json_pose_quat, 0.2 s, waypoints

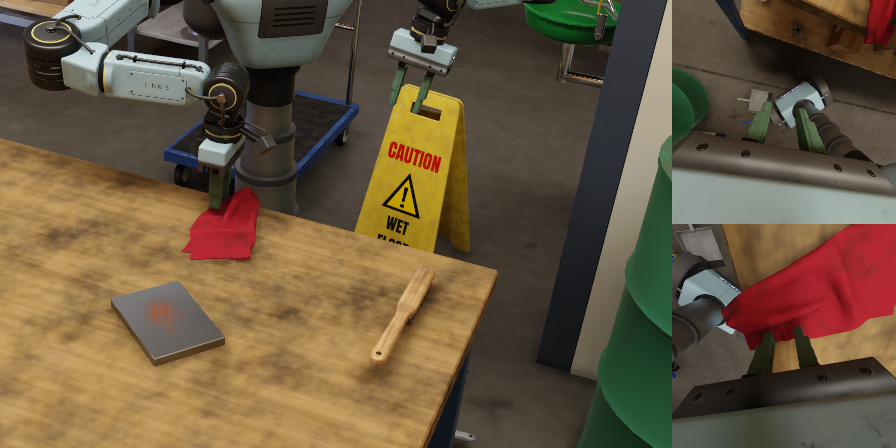R 388 -245 27, -3 -3 -100, 79 -62 0, 28. L 390 108 171, 1 -22 -98, -68 -71 15, 35. Camera 1809 -737 885, -76 39 -51, 41 91 8
{"right": {"position": [0.388, -0.245, 0.027], "rotation": [0.009, 0.899, 0.438, -0.019], "gripper": 0.028}, "left": {"position": [0.390, 0.108, 0.171], "rotation": [0.100, 0.924, -0.365, 0.047], "gripper": 0.035}}

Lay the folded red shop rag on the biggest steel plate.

{"right": {"position": [0.386, -0.245, 0.018]}}
